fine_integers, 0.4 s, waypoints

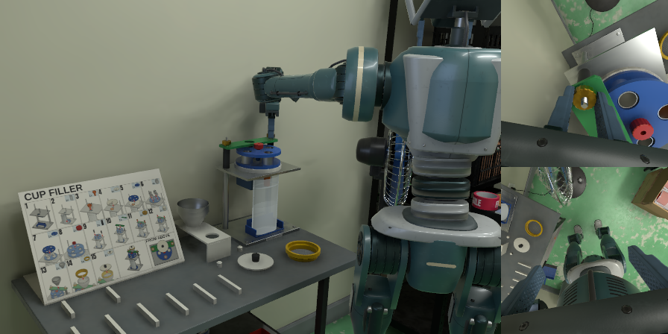R 288 -12 674, 0 0 -100, 0 -100 0, 110. L 545 493 333, 0 0 -100, -99 -17 0, 28. Base. Camera -1196 254 705, 95 17 -27, 18 -98 3
28788,-1192,67364,-31414,-4,4,11000,54500,49322,33311,24028,-20210,-28,2787,0,0,0

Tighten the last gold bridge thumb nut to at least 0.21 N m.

28789,-1193,67371,-31412,-4,4,11000,54500,49321,33410,22080,-22329,-21,3987,-18,17,-1
